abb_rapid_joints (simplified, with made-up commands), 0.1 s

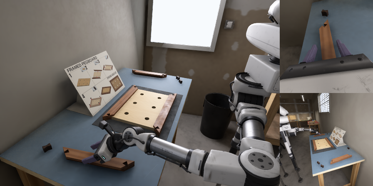R joints -78 89 98 106 126 35 -41, 856 190 849, 80 -8 -59, -10 -100 0, 65. Torso joints 562. Base. Camera 617 671 1407, 9 -88 -48, -99 -12 3
MoveAbsJ [-78.4,88.9,98.1,106.4,125.8,35.4,-41.4], v10, fine, tool0;
g_MoveTo 65.3;
Set_torso [561.7];
Set_base [0.0,0.0,0.0];

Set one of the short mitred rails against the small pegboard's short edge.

MoveAbsJ [-78.2,87.4,98.7,105.8,127.4,35.3,-41.6], v100, fine, tool0;
Set_base [0.0,-0.1,0.0];
